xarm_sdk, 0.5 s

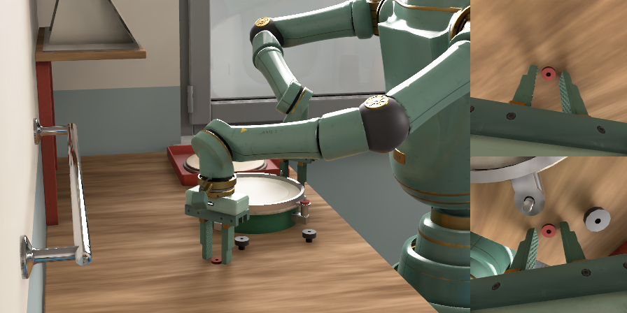R 361 -127 15, -1 -1 -100, 71 -71 0, 32. L 608 223 16, 0 0 -100, 71 -71 0, 32. Base. Camera 859 1525 583, -20 -94 -28, -98 21 0
right.set_servo_cartesian([361.0, -127.1, 15.5, -180.0, 0.5, 45.0])
right.set_gripper_position(247)
left.set_servo_cartesian([608.3, 222.6, 16.0, 179.7, 0.0, 45.2])
left.set_gripper_position(247)
base.move(0.0, 0.0, 0.0)

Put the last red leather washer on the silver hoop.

right.set_servo_cartesian([361.1, -127.2, 12.8, -180.0, 0.4, 45.0])
left.set_servo_cartesian([608.6, 222.9, 13.1, 179.7, -0.2, 45.2])
